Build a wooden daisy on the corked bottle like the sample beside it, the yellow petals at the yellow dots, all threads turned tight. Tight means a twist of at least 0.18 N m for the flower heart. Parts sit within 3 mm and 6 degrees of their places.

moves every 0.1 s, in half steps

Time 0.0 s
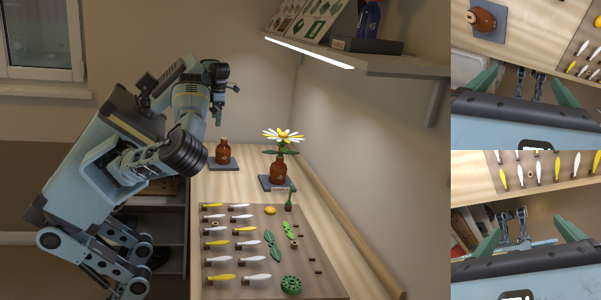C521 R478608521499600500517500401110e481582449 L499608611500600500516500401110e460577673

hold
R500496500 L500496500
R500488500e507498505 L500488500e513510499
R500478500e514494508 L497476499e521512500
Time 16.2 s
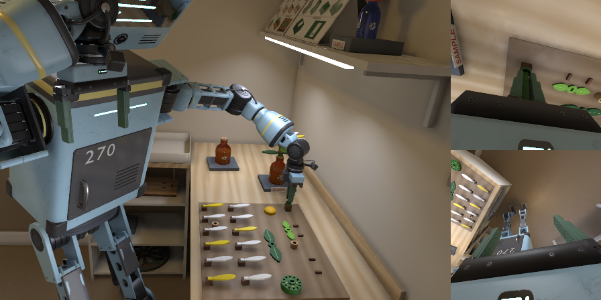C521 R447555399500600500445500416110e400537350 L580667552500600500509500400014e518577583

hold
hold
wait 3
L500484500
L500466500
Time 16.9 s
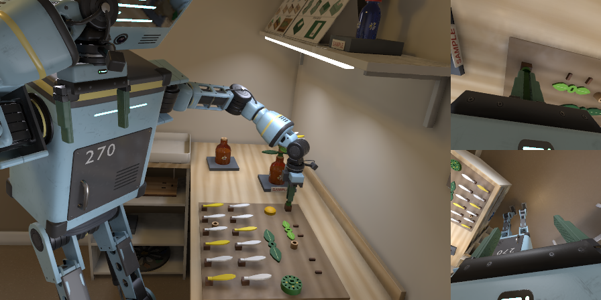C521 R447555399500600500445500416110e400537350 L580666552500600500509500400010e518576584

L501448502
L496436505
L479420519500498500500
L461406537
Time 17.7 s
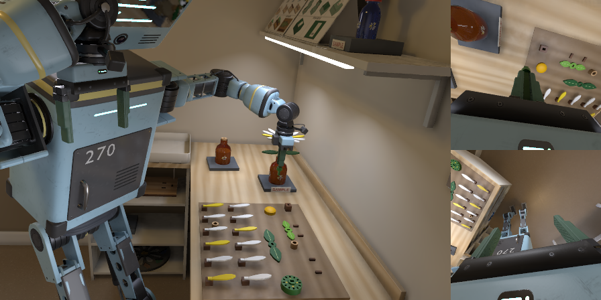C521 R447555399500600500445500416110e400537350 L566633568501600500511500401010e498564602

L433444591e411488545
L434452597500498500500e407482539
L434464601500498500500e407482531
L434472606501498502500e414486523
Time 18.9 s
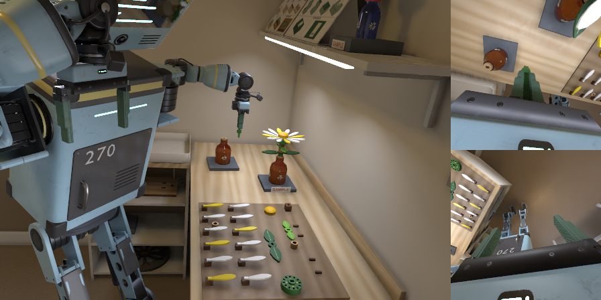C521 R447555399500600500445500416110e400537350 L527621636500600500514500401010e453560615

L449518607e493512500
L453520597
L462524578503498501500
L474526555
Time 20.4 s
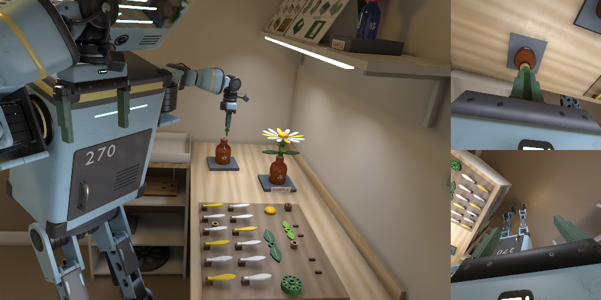C521 R447555399500600500445500416110e400537350 L514630661500600500516500401010e453564615

L481516495
L486514496
L493514500500498500500
L501512502
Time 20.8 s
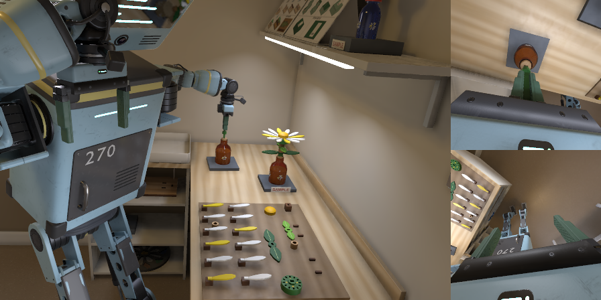C521 R447555399500600500445500416110e400537350 L512633660500600500517500401010e450565615

L503512501
L503516501
hold
hold
L503502501
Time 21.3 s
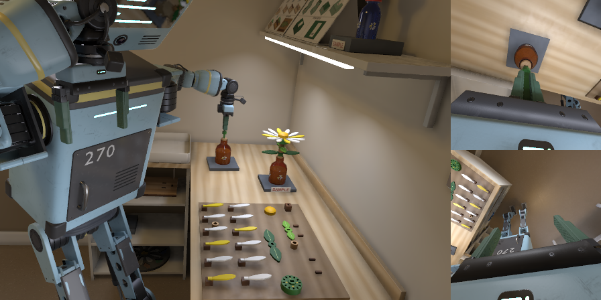C521 R447555399500600500445500416110e400537350 L512633660500600500517500401010e451565615

L505488501
L514478504
L520478502
L518486503
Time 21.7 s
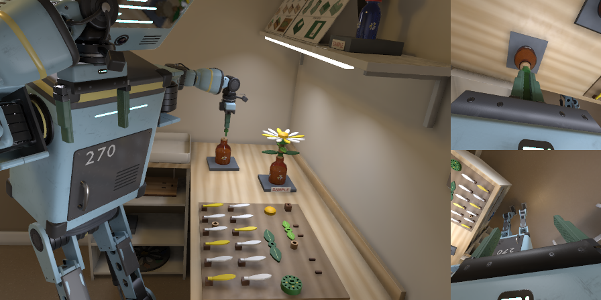C521 R447555399500600500445500416110e400537350 L514630661500600500517500401010e453564615

L513494502
L505498501
hold
L500500500
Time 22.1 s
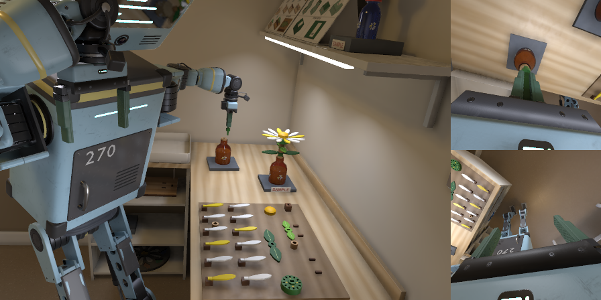C521 R447555399500600500445500416110e400537350 L516629661500600500517500401010e454564615

hold
hold
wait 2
L492506498
L482512497
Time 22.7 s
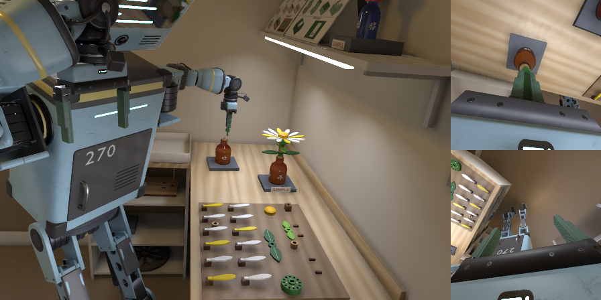C521 R447555399500600500445500416110e400537350 L515630661500600500517500401010e454564615

L477516497
L482516497
L492516498
L500514500
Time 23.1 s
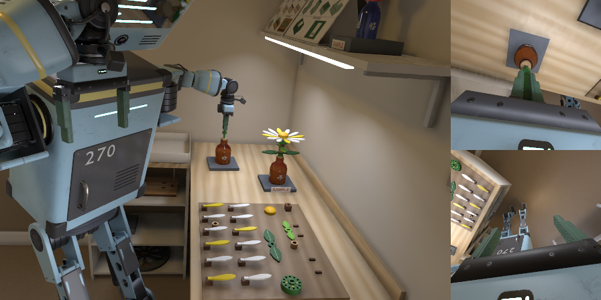C521 R447555399500600500445500416110e400537350 L512633660500600500517500401010e450565615

L503512501
L500512500
hold
hold
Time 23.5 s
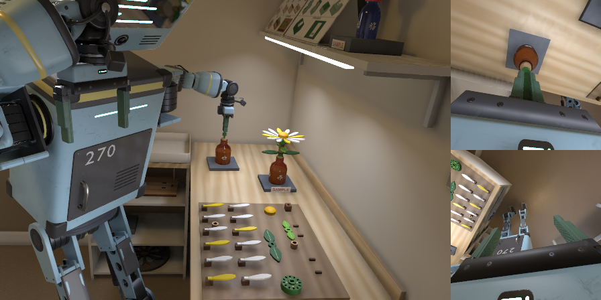C521 R447555399500600500445500416110e400537350 L512635661500600500517500401010e451566615

hold
L500512500
L500522500
L500522500
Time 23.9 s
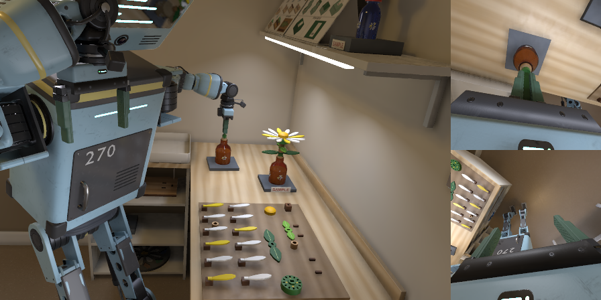C521 R447555399500600500445500416110e400537350 L512638661500600500517500401010e451567615

L500518500
hold
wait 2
L500510500
L500512500
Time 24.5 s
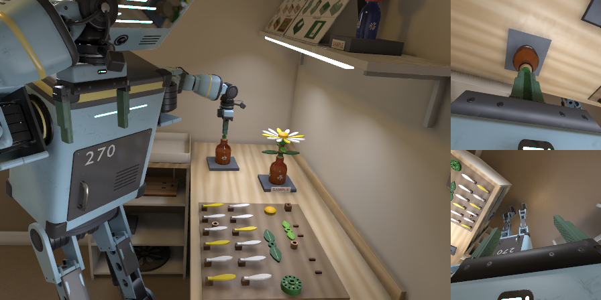C521 R447555399500600500445500416110e400537350 L512639661500600500517500401010e451568615

hold
hold
L500512500500502500514
hold
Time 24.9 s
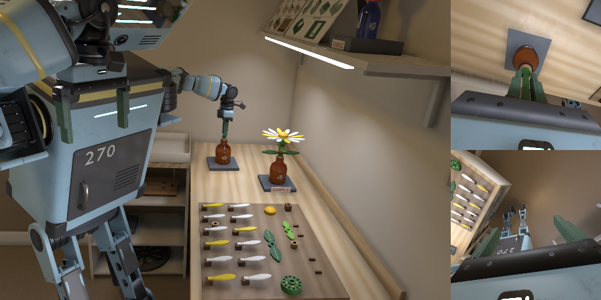C521 R447555399500600500445500416110e400538350 L512640661500600500516500401024e451568615

L500508500500500500500
hold
L500494500
L500478500
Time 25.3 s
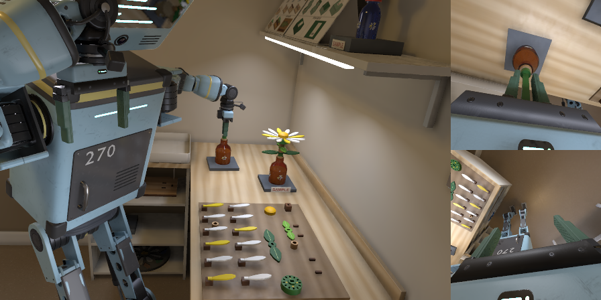C521 R447555399500600500445500416110e400537350 L512640661500600500516500401024e451568615

L502456499
L502422492500502500500
L506394475500506500500
L514392445500514500500
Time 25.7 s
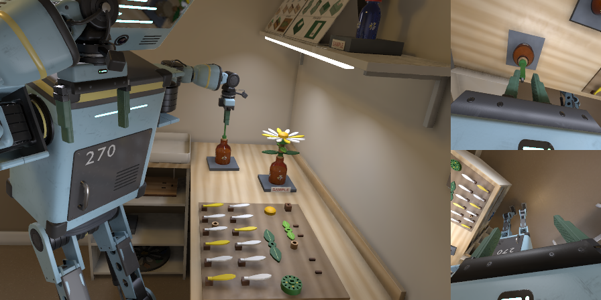C521 R447555399500600500445500416110e400537350 L513622657501600501513500401025e449561615

L522410420500522500500
L531436394498528501500e479476496
L533462379498530501516
L535488373498534501500
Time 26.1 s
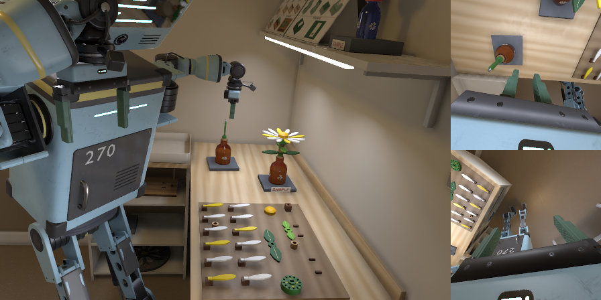C521 R447555399500600500445500416110e400537350 L519610634500600501493501400037e444555614

L533504374498534501500
L535514373498534501500
L536522372498534501500e533510504
L536528372498536501500e542514505
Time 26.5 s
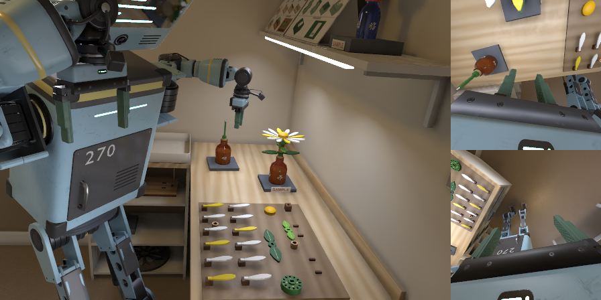C521 R447555399500600500445500416110e400537350 L526613607500600501468500405040e448554614

L536534375499534498500e553512504
L535538378499534498500e564512502
L534540380498534501500e576512499
L533544379498534501500e587514493
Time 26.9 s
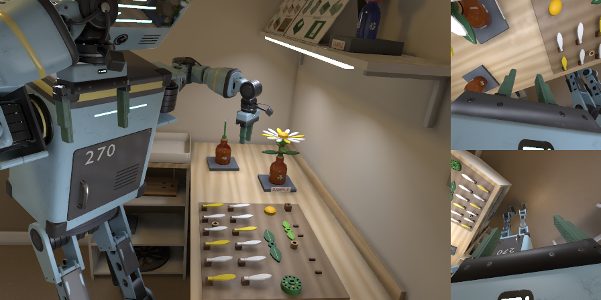C521 R447555399500600500445500416110e400537350 L533621580500600500445500417040e461557614

L532548381500532500500e592516488
L532548384500532500500
L533550383497532499500
L533554383497532499500
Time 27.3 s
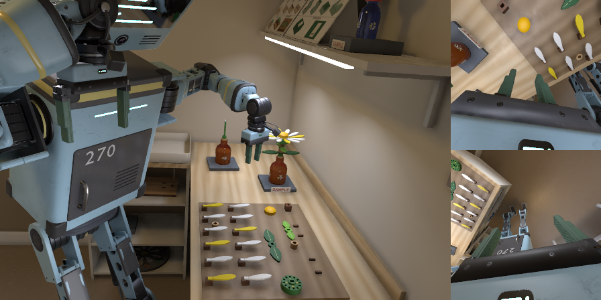C521 R447555399500600500445500416110e400537350 L539630557500600500428500430040e483561609

L533554386500532500500
L533554386500532500500
L532556384500532500500
L532556388499532498500
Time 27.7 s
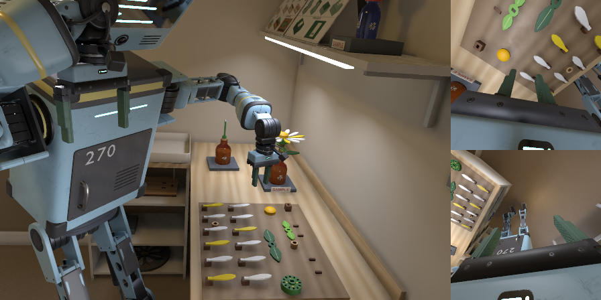C521 R447555399500600500445500416110e400537350 L546644529500600501412500452040e506568596

L532558388499532498500
L532560388500532500500e580536407
L532560388498530501500
L532558393499530498500
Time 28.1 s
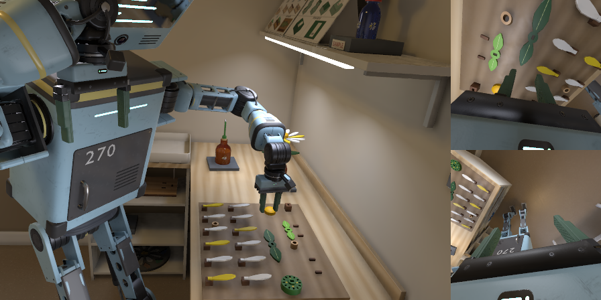C521 R447555399500600500445500416110e400537350 L552657505500600500404500473040e523576576

L526560401499528498500
L519556426500520500500
L511552456500512500500
L505536481499506498500
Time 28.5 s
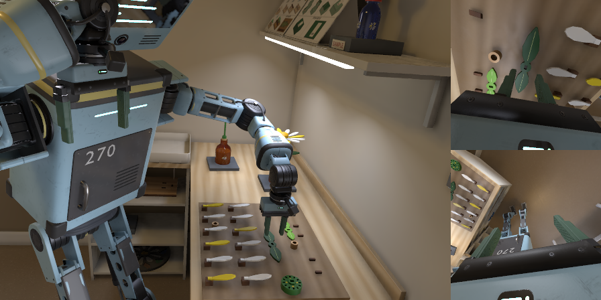C521 R447555399500600500445500416110e400537350 L556668491500600501401500487040e530584559

L501520495
hold
hold
hold
hold
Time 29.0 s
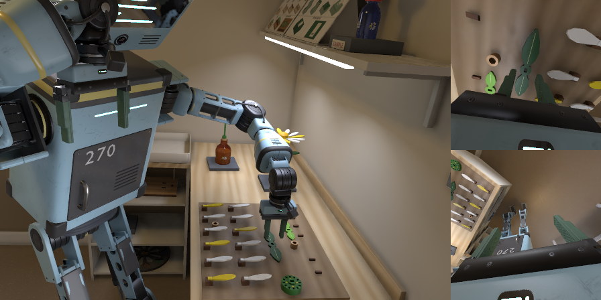C521 R447555399500600500445500416110e400537350 L556670491500600500401501487040e530586558

hold
L499510503
L500522504
L499534503500502500500
L501536502
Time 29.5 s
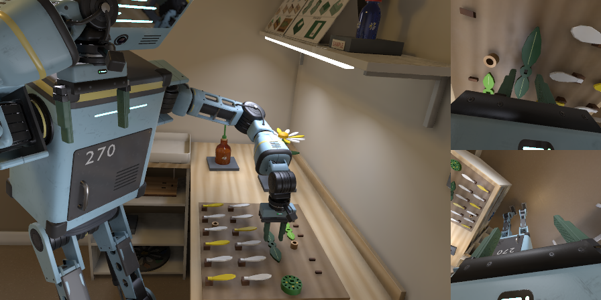C521 R447555399500600500445500416110e400537350 L556674491500600500401501487040e530587557

L499528503
L500516500
L499506498
L500502500
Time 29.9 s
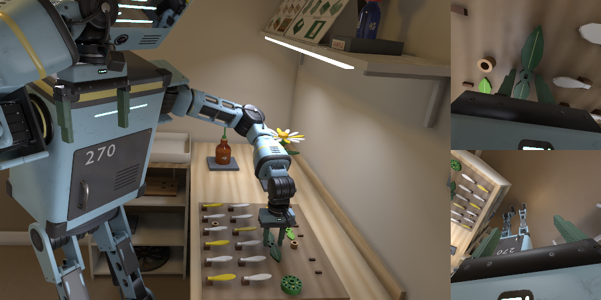C521 R447555399500600500445500416110e400537350 L556678491501600500401501488040e530589556

hold
L500500500500500500475
hold
hold
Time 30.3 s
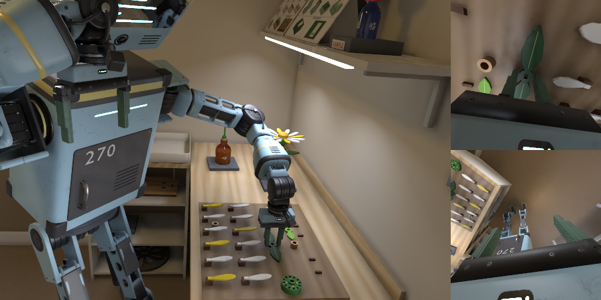C521 R447555399500600500445500416110e400537350 L556678491501600500401501488027e530589556

hold
hold
hold
L500480500e503484505
L499458505
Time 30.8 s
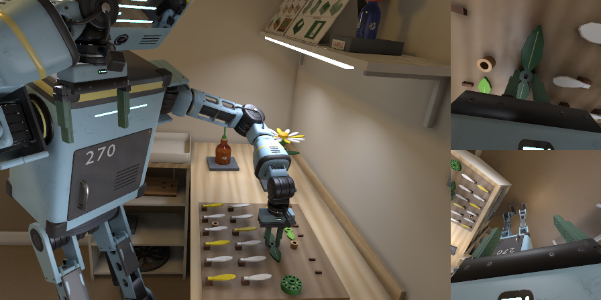C521 R447555399500600500445500416110e400537350 L556677491501600500401501488026e530588557

L489428525
L478406545
L471400566
L468402579499498503500
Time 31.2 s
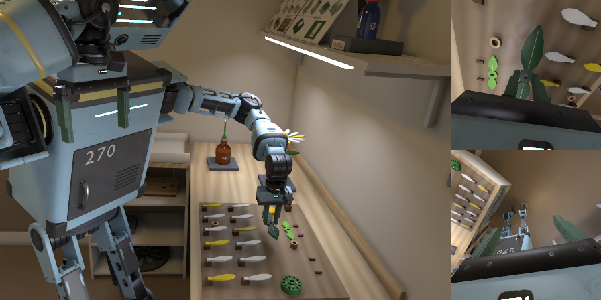C521 R447555399500600500445500416110e400537350 L552659500501600500401501488026e527579570

L467412589
L467416594
L466424601
L468432604
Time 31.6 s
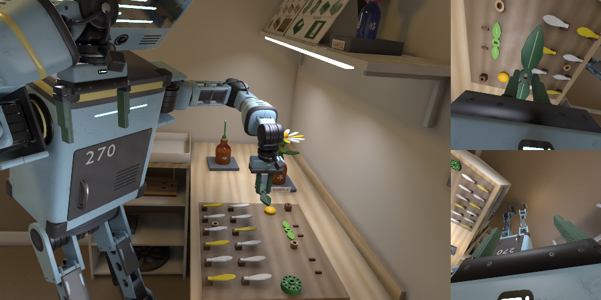C521 R447555399500600500445500416110e400537350 L545641520500600500401500487026e513570590

L470438610
L469442613501498502500
L470448615e393478563
L471454617
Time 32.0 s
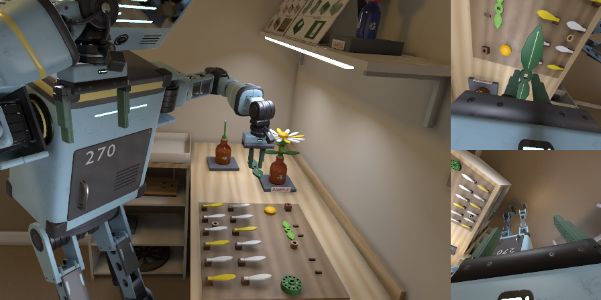C521 R447555399500600500445500416110e400537350 L540629541500600500401500486026e492563606

L475460619
L474464622
L474468622500498500500e398490523
L475470624e407496515
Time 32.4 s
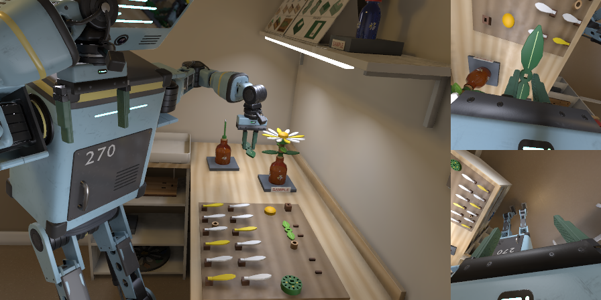C521 R447555399500600500445500416110e400538350 L534620571500600500401500486026e469560613

L478476624e422496509
L478478624e433494504
L477482627e443496501
L479484626e455496499
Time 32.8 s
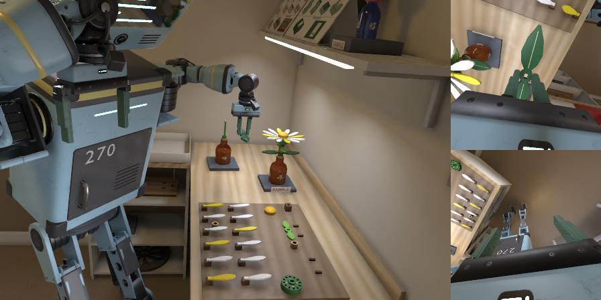C521 R447555399500600500445500416110e400537350 L529615598500600499401500485026e453559615

L479488626501498502500e468498498
L480488628e480498498
L482490627e490500499
L482494627
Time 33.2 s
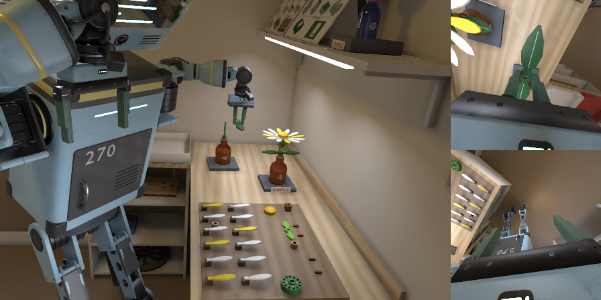C521 R447555399500600500445500416110e400537350 L525613625500600499401500484026e449559615

L482496620
L483498610502500499500
L489506588
L495514563
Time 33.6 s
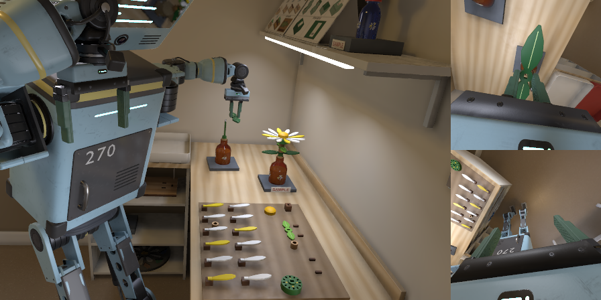C521 R447555399500600500445500416110e400537350 L522613649500600499401500484026e452559615

L499514533
L502512511
hold
hold
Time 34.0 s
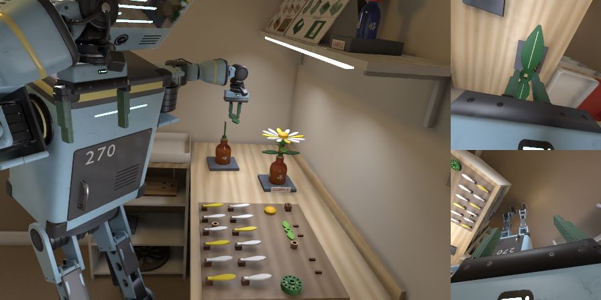C521 R447555399500600500445500416110e400537350 L521615653500600500401500484026e454560615

hold
hold
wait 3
L488504507
L477506516500498500500
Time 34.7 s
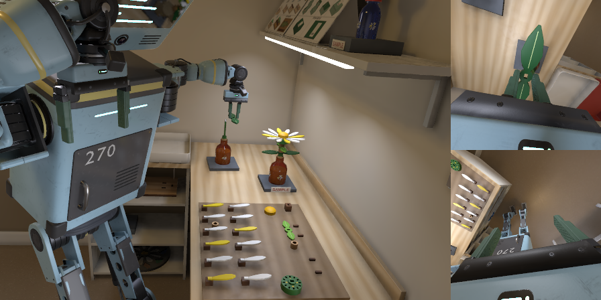C521 R447555399500600500445500416110e400537350 L520616654500600500401500484026e453560615

L464508526
L461512528
L465516523
L477516516
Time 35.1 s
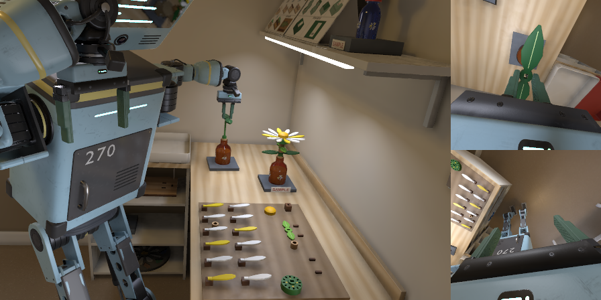C521 R447555399500600500445500416110e400537350 L513618659500600500401500483026e449561615

L489518509
L497524502
L498530501
L499532503
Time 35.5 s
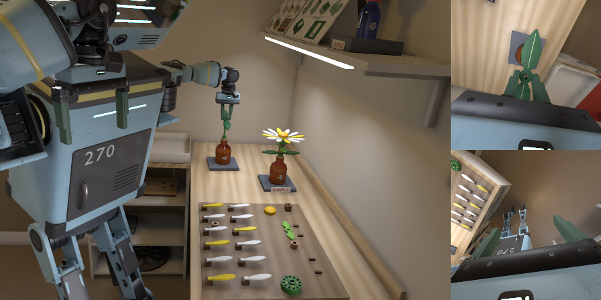C521 R447555399500600501445500416110e400537350 L512620660501600501401501483026e449562615

L500526504
hold
hold
hold
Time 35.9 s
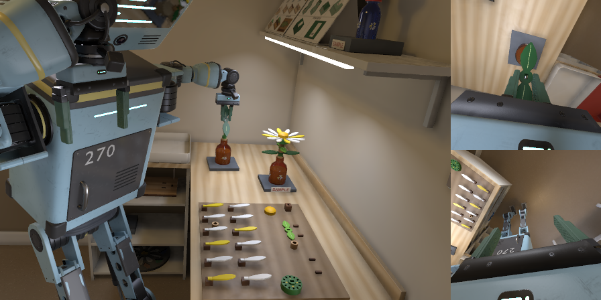C521 R447555399500600500445500416110e400537350 L512621660501600501401501483026e449562615

L501498502
L504482500
L516472488
L530470476
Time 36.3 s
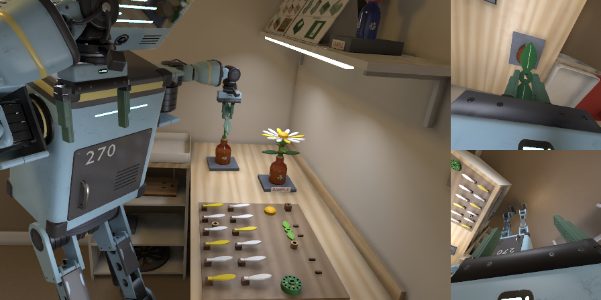C521 R447555400500600500445500416110e400537350 L514617659500600500401500483026e449561615

L539480468
L542490469
L529498478
L515500489
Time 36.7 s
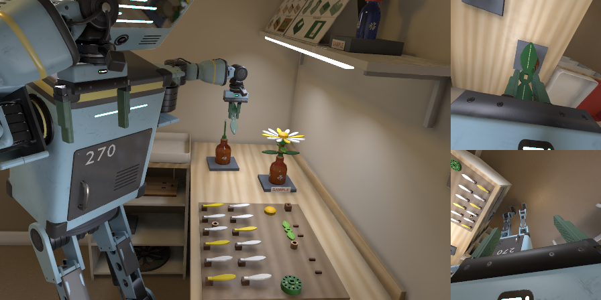C521 R447555399500600500445500416110e400537350 L521615653500600500401500483026e453560615

hold
hold
hold
hold
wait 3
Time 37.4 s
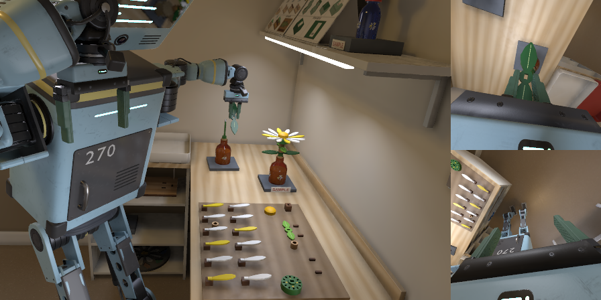C521 R447555399500600500445500416110e400537350 L521615653500600500401500483026e453560615

L496492486500494500500
L492484467500486500500
L489476437500474500500e459494496
L482476411500460500500e451494496
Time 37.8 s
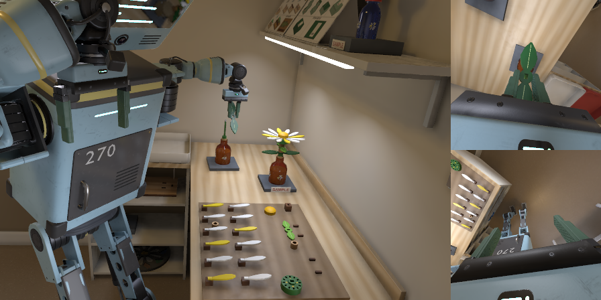C521 R447555399500600500445500416110e400537350 L519612643501600501405501469026e448558615

L483492392500448500500
L486516385498440501500
L495548392498434501500
L501574407500434500500e493518500
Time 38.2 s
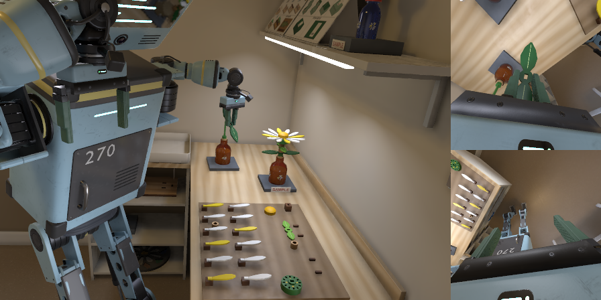C521 R447555399500600500445500416110e400537350 L517617620500600501427501431026e440558614

L508594423500438500500e506526503
L512604437499444498500e522530506
L514610452500448500500e529532506
L515612463500452500500e538534506
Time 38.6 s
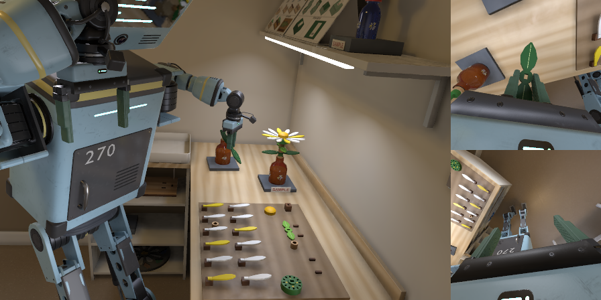C521 R447555399500600500445500416110e400537350 L519640608500600500461500408026e444564614

L518610471500458500500e541534504
L515600478499466498500e540532502
L509582488500478500500e531528501
L503562494502490499500e523520500
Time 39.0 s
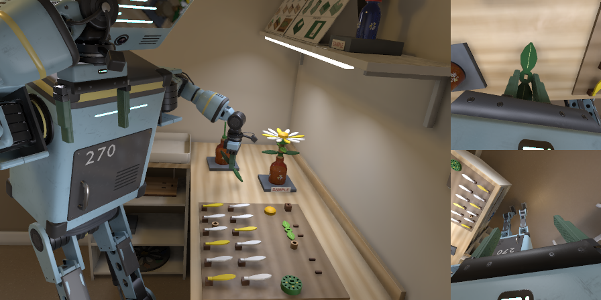C521 R447555399500600500445500416110e400537350 L522658604500600500480500402026e452571615

L501538497502496499500
L500518500
L500514500
L500520500
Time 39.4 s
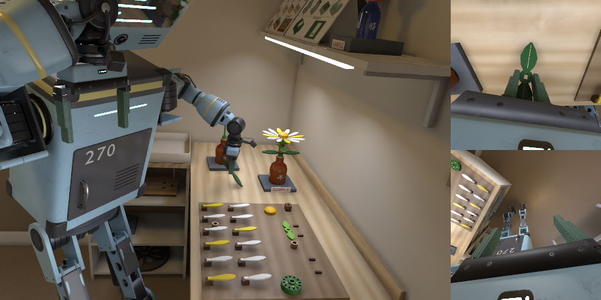C521 R447555399500600500445500416110e400537350 L522665603500600501482501402026e455572615

L500524500
L500528500
L500530500
L500530500
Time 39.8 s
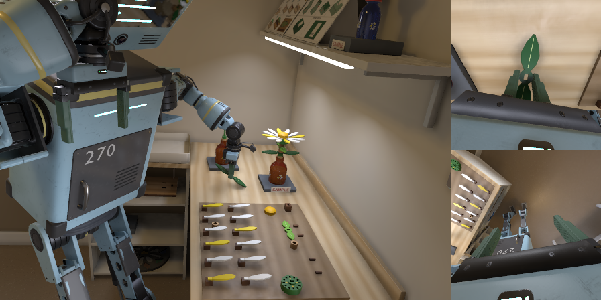C521 R447555399500600500445500416110e400537350 L522670603500600500482501402026e457574615

L500530500
L500528500e508516498
L500528500
L499530503
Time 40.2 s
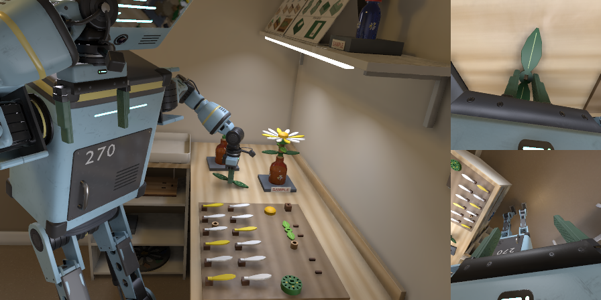C521 R447555399500600500445500416110e400537350 L522677603500600501482501402026e459576614

L500526500
L500520500
L500512500
L500506500498500501514
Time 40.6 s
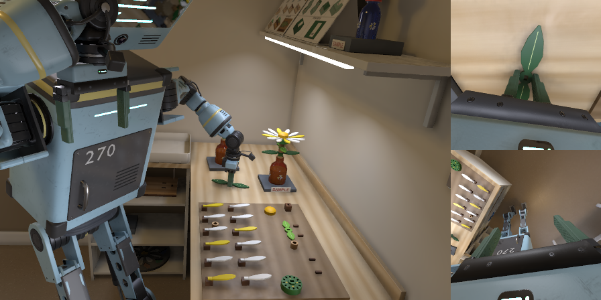C521 R447555399500600500445500416110e400537350 L522680604501600500482501402026e461578614

hold
L500500500
hold
hold
hold
